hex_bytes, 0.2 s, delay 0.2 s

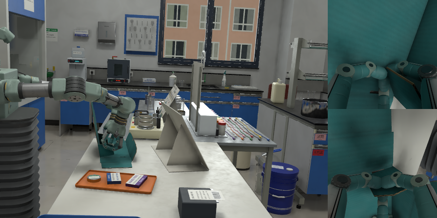R -248 493 1576, -34 94 5, -86 -33 38, 1, tips 0 -8 131, 6 1 132, -9 6 133. L -286 538 1763, -18 90 -38, -39 -43 -82, 2, tips 0 16 135, 6 3 129, -4 1 128. Base. Camera 1389, 1 17 98, 100 -5 0

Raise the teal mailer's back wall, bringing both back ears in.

7E57EB81E8018087D5FFF800800800800800800800800800800800800800800800FFF800800800800800800800800800800800800
